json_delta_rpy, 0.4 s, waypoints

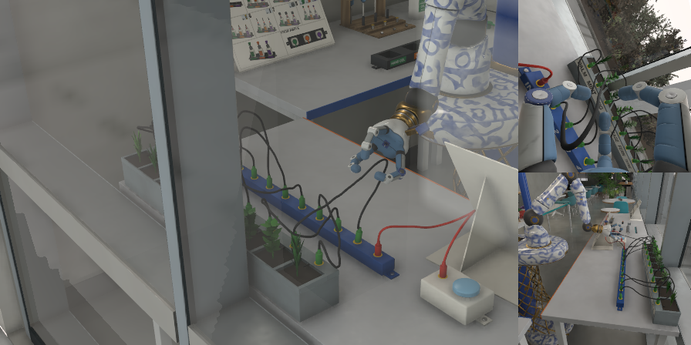R 595 216 194, 93 28 -25, 37 -79 49, 43, tips 0 -30 133, 26 15 133, -25 15 133. Base. Camera 1641 1357 1013, -50 -73 -47, -81 58 -5

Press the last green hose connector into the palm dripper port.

{"arm": {"position": {"x": -76.4, "y": -75.9, "z": 75.2}, "rotation": {"roll": -6.5, "pitch": 24.4, "yaw": -0.9}, "grip": 0.44, "thumb": {"thumb_x": 0.0, "thumb_y": -9.7, "thumb_z": 8.4}, "index": {"index_x": 9.6, "index_y": 5.5, "index_z": 9.7}, "middle": {"middle_x": -11.1, "middle_y": 6.7, "middle_z": 10.5}}, "base": {"forward": -0.7, "left": 0.2, "turn_left": 0.1}}
